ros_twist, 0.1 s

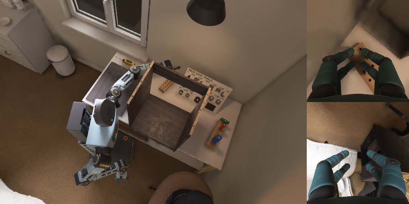R 180 -332 620, 0 -50 -87, 100 0 0, 40, tips 19 -28 131, 19 28 131, -19 28 131, -19 -28 131. L 556 636 815, 39 11 -91, 28 -96 0, 15, tips 19 16 131, 19 -16 131, -19 -15 131, -19 15 131. Base. Camera 304 -388 2448, 4 41 -91, 99 8 8

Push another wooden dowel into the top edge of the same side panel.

right_twist: {linear: {x: 0.000, y: 0.000, z: 0.000}, angular: {x: 0.00, y: 0.00, z: 0.00}}
right_gripper: {position: 0.040}
right_thumb: {thumb_x: 0.000, thumb_y: 0.000, thumb_z: 0.000}
right_index: {index_x: 0.000, index_y: 0.000, index_z: 0.000}
right_middle: {middle_x: 0.000, middle_y: 0.000, middle_z: 0.000}
right_ring: {ring_x: 0.000, ring_y: 0.000, ring_z: 0.000}
left_twist: {linear: {x: -0.005, y: -0.002, z: -0.019}, angular: {x: 0.00, y: 0.00, z: 0.00}}
left_gripper: {position: 0.015}
left_thumb: {thumb_x: 0.000, thumb_y: 0.000, thumb_z: 0.000}
left_index: {index_x: 0.000, index_y: 0.000, index_z: 0.000}
left_middle: {middle_x: 0.000, middle_y: 0.000, middle_z: 0.000}
left_ring: {ring_x: 0.000, ring_y: 0.000, ring_z: 0.000}
cmd_vel: {linear: {x: 0.000, y: 0.000}, angular: {z: 0.00}}
